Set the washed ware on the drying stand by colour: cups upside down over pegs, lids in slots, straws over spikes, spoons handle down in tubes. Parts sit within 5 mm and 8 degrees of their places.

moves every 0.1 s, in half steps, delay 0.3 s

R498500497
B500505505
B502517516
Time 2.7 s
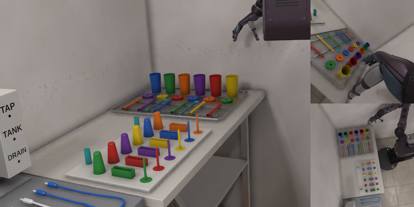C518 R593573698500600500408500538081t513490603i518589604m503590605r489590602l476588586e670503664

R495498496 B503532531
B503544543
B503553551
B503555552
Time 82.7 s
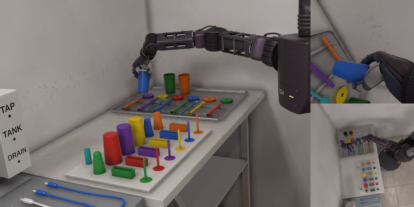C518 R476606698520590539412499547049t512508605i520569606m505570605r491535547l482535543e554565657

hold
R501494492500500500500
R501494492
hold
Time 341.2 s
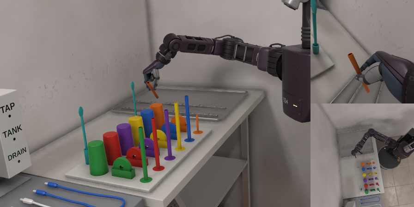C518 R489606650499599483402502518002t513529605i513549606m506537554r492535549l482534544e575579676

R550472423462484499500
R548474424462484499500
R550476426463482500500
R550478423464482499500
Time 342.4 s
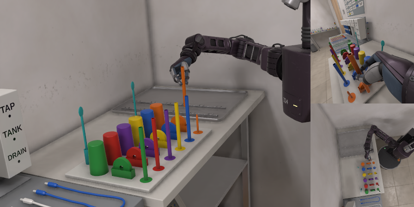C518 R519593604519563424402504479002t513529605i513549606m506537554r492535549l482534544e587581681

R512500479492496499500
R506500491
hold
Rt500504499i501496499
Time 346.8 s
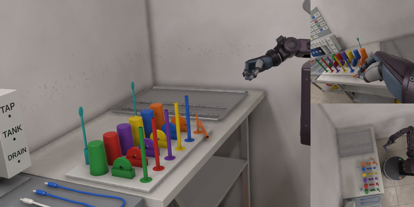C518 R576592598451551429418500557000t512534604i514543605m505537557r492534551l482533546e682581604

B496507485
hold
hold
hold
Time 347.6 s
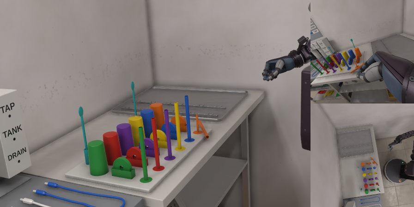C518 R589592593440550437428500569000t512534604i514543605m505537557r492534551l482533546e694581582

Rt500502498i500499499
Rt500494501i499509502m500500501
Rt500481503i499523503m500499502r499500501
Rt500464502i498534501m500499504r499500502l500500501
Rt500463498i499533497m500500504r500500503
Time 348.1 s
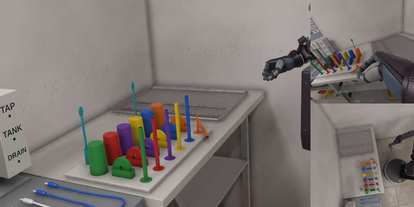C518 R589592593441551437428500569000t512534604i514544605m505537557r492534551l482533546e694581582

Rt500473496i500521497m500500502r500500502l500499502
Ri500514496m500500502r500500502l500499502
hold
Ri500503499l500500501
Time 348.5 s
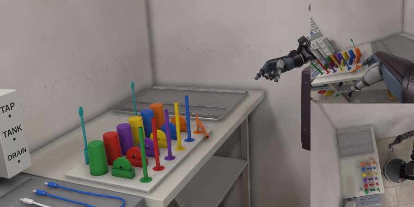C518 R589592593441551437428500569053t512494605i512583606m505537561r492534554l482533548e694581582

R492502499502498499500t500507501i500492500r500500501
R478506501508494497500t500511498i500483492
R460512503514488495500t500514492i500484489
R442518506521482492500t500513487i501489488
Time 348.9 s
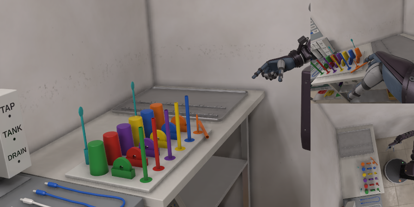C518 R589592593441551437428500569061t512489603i512589604m505536563r492534555l482532549e694581582

R430526507527478490500t500511489i501490494
R425532506530476490500t501511494i501490498
R425536506530474490500t501511498i500495500
R426538505532474489500t501505499i501495500
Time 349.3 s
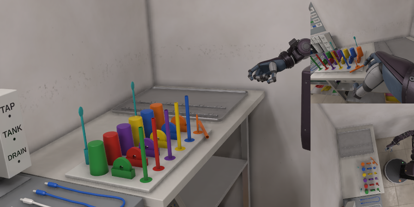C518 R579596594451562439420495560030t513509593i513567592m505536563r492534555l482532550e684581592

R428540504532476489500
R428542504532476489500
R431544504530476490500t500501500i500499500
R431546504530474490500e413498524
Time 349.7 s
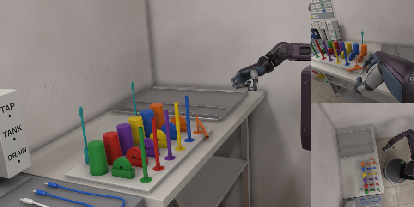C518 R566603595464575444411491545018t514517591i514560592m505536563r492534555l482532550e671581599

R432546503532474489500t500502500
R432548503532476489500i500498499m500500499
R434550502532476489500i499500500m500501500
R437552502530476490500t500502500i500501500
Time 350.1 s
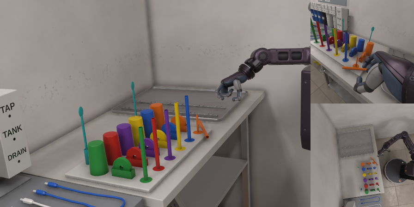C518 R553613597479587456404490526017t514518590i514558592m505536563r492534555l482532550e653582605

R440552502530476490500i500501500
R444552502530476490500
R450544500526480491500
R464534499520484493500m500499500
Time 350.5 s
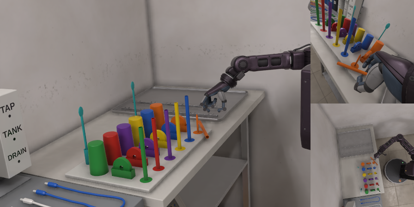C518 R539625598494597475400495505015t514520590i514559591m505537563r492534555l482532550e632583607

R479522498512490496500
R490510497507496500500
R496502498
hold
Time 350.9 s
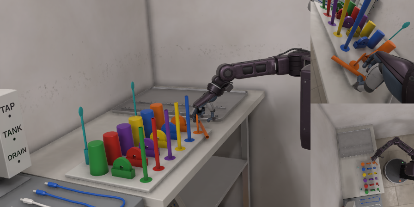C518 R532632599501599488400500494014t514521590i514559591m505537563r492534555l482532550e622585605

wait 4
R500500500
hold
hold
hold
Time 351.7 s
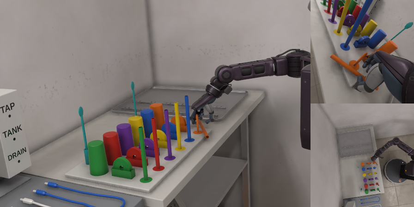C518 R531633599500599490400500493014t514521590i514559591m505536563r492534555l482532550e620585605

R501510494
R501520494
R501524494
R500520497e500502500
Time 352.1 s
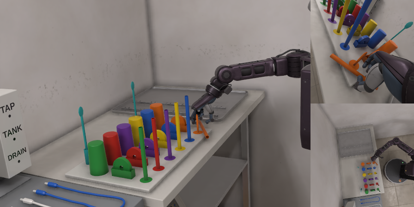C518 R531633599500599490400500493014t514521590i514559591m505536563r492534555l482532550e620586605

R500514497e500500500
hold
R499502498
hold
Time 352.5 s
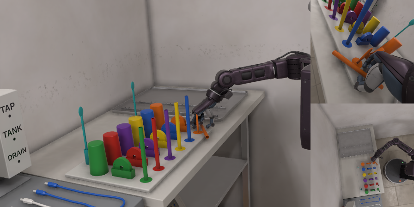C518 R531638599501599490400500493014t514521590i514559591m505536563r492534555l482532550e620587605

hold
hold
hold
Rt500499500
R500500497
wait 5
Rt501504500i501495500
hold
